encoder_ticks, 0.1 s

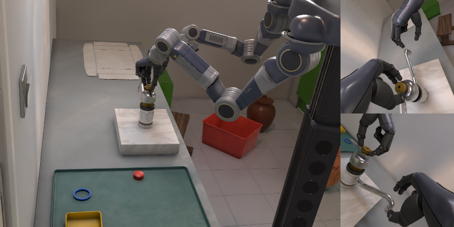R joints 70 46 -78 94 71 -49 -30, 548 -209 201, 27 21 -94, 74 57 34, 46, tips 15 17 124, 24 77 125, 7 77 125, -10 40 66, -21 39 60. L joints -33 43 18 82 9 -93 -35, 534 -38 227, 0 1 -100, -60 80 1, 27, tips 15 -26 124, 24 -68 125, 6 -68 126, -10 -41 64, -21 -39 58. Torso joints 693. Base. Camera 375 1434 884, 4 -89 -46, -99 -11 11
2839,2576,1161,3119,2860,1487,1709,46,15,17,124,24,77,125,7,77,125,-10,40,66,-21,39,60,1675,2533,2258,2981,2146,990,1654,27,15,-26,124,24,-68,125,6,-68,126,-10,-41,64,-21,-39,58,693,0,0,2048

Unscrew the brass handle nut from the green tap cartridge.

2841,2574,1160,3118,2860,1488,1707,46,15,16,124,23,77,125,7,77,125,-10,40,67,-21,39,60,1748,2617,2251,2824,2287,890,1342,26,15,-27,124,24,-67,125,6,-67,126,-10,-40,66,-21,-39,59,695,0,0,2048
